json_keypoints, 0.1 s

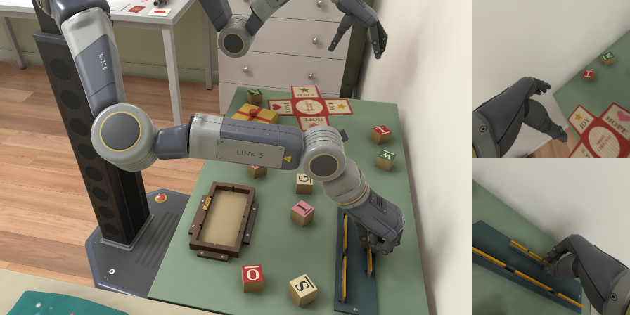R 669 -271 27, 0 0 -100, 99 11 0, 1, tips 15 39 125, 25 54 127, 6 56 126, -10 40 66, -22 39 59. L 563 220 172, 0 0 -100, -100 0 0, 96, tips 15 12 123, 21 -106 124, 4 -106 125, -13 -107 122, -28 -104 102. Base. Camera 589 -789 626, -25 72 -65, 95 32 -1
{"right": {"points": [669.3, -271.3, 147.5, 659.0, -272.4, 27.5, 679.8, -270.2, 27.5], "thumb": [15.5, 39.1, 125.4], "index": [24.6, 53.9, 126.5], "middle": [6.2, 56.1, 126.5], "ring": [-9.7, 39.9, 65.7], "little": [-21.6, 39.2, 59.3]}, "left": {"points": [563.5, 219.7, 291.6, 505.2, 219.8, 171.8, 621.2, 219.8, 171.5], "thumb": [15.0, 12.0, 123.1], "index": [21.1, -105.7, 124.2], "middle": [4.0, -106.2, 125.3], "ring": [-12.6, -106.9, 121.5], "little": [-28.2, -104.4, 102.2]}, "base": [0.0, 0.0, 0.000]}

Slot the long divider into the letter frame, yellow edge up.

{"right": {"points": [669.0, -271.3, 147.1, 658.9, -272.2, 27.1, 678.8, -270.1, 27.1], "thumb": [15.5, 46.9, 122.3], "index": [22.5, 50.0, 124.4], "middle": [6.2, 51.0, 123.6], "ring": [-9.8, 40.4, 63.2], "little": [-20.6, 39.2, 57.3]}, "left": {"points": [563.2, 219.6, 291.7, 505.0, 219.7, 171.8, 621.0, 219.7, 171.6]}, "base": [-0.1, -0.1, 0.000]}
